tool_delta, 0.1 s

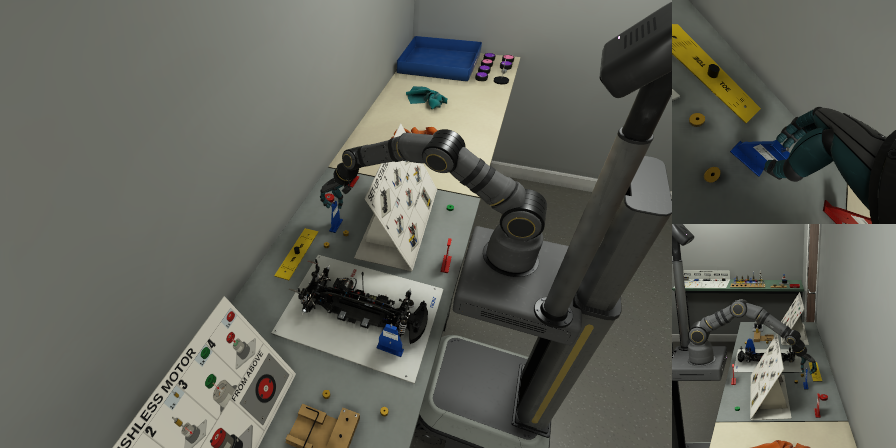R -66 972 1134, 13 99 -5, -91 13 38, 28, tips 13 19 104, 17 59 105, 3 60 105. Base. Camera 1066, -4 68 73, 100 6 0

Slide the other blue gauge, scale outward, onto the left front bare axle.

R500500506t500500500i500500500m500500500 B500500500
